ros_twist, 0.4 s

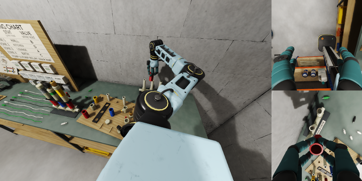R 115 -733 258, 1 -8 -100, -54 84 -7, 4, tips 20 -9 129, 19 11 130, -19 13 130, -19 -12 131. L 291 259 396, 0 0 -100, 0 -100 0, 112, tips 19 66 131, 19 -66 131, -19 -66 131, -19 66 131. Base. Head -74 43. Camera 73 -82 663, 20 -71 -68, -96 -27 0

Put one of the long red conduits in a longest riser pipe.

right_twist: {linear: {x: -0.143, y: -0.073, z: -0.012}, angular: {x: 0.01, y: -0.02, z: 0.10}}
right_gripper: {position: 0.000}
right_thumb: {thumb_x: 0.000, thumb_y: 0.000, thumb_z: 0.000}
right_index: {index_x: 0.000, index_y: 0.000, index_z: 0.000}
right_middle: {middle_x: 0.000, middle_y: 0.000, middle_z: 0.000}
right_ring: {ring_x: 0.000, ring_y: 0.000, ring_z: 0.000}
left_twist: {linear: {x: -0.001, y: 0.000, z: 0.000}, angular: {x: 0.00, y: 0.00, z: 0.00}}
left_gripper: {position: 0.112}
left_thumb: {thumb_x: 0.000, thumb_y: 0.000, thumb_z: 0.000}
left_index: {index_x: 0.000, index_y: 0.000, index_z: 0.000}
left_middle: {middle_x: 0.000, middle_y: 0.000, middle_z: 0.000}
left_ring: {ring_x: 0.000, ring_y: 0.000, ring_z: 0.000}
cmd_vel: {linear: {x: 0.000, y: 0.000}, angular: {z: 0.000}}
head: {pan: 0.00, tilt: 0.00}
